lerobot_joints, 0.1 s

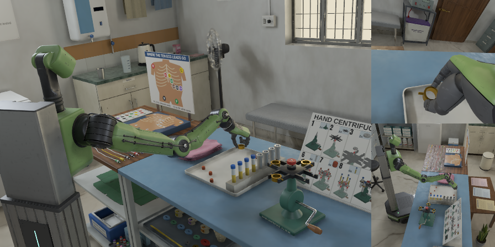R joints 53 29 49 -69 51, 693 -498 44, 23 11 -97, 44 -90 0, 15, tips 15 25 124, 15 67 125, 7 43 68, -10 41 60. Torso joints 597. Base. Camera -962 -982 791, 85 40 -33, 39 -92 -10
{"j1.pos": 52.9, "j2.pos": 28.6, "j3.pos": 49.1, "j4.pos": -69.2, "j5.pos": 50.8, "grip.pos": 16, "thumb_x.pos": 15.5, "thumb_y.pos": 25.4, "thumb_z.pos": 123.8, "index_x.pos": 14.6, "index_y.pos": 67.5, "index_z.pos": 125.3, "middle_x.pos": 6.6, "middle_y.pos": 43.4, "middle_z.pos": 67.5, "ring_x.pos": -9.9, "ring_y.pos": 40.7, "ring_z.pos": 59.8, "t1.pos": 597.2, "forward.pos": 0.0, "left.pos": 0.0, "turn_left.pos": 0.0}

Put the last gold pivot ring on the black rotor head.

{"j1.pos": 54.7, "j2.pos": 32.0, "j3.pos": 52.3, "j4.pos": -77.3, "j5.pos": 51.9, "grip.pos": 0, "thumb_x.pos": 16.0, "thumb_y.pos": 35.6, "thumb_z.pos": 121.3, "index_x.pos": 16.1, "index_y.pos": 56.9, "index_z.pos": 122.7, "middle_x.pos": 6.6, "middle_y.pos": 43.3, "middle_z.pos": 65.0, "ring_x.pos": -9.9, "ring_y.pos": 41.1, "ring_z.pos": 58.1, "t1.pos": 597.2, "forward.pos": 0.0, "left.pos": 0.0, "turn_left.pos": 0.0}
